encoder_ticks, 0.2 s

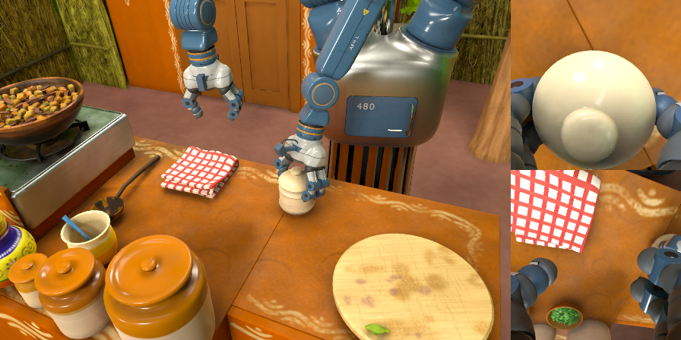R joints 22 25 -8 106 -16 43 -108, 408 -392 216, 0 7 -100, 0 100 7, 63, tips 0 -44 116, 15 42 117, -15 42 117. L joints -40 76 -7 85 -42 15 127, 475 -196 66, 28 -19 -94, -63 -78 -3, 69, tips 0 46 116, 16 -45 117, -16 -46 117. Torso joints 302. Camera 1185 -111 652, -77 -20 -60, -19 98 -7
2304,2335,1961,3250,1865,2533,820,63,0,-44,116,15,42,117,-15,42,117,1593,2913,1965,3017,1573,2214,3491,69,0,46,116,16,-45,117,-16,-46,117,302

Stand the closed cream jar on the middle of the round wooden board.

2303,2334,1961,3251,1865,2532,821,64,0,-44,116,15,43,117,-15,43,117,1594,2903,1967,3023,1573,2216,3488,54,0,19,108,15,-24,112,-15,-23,112,302
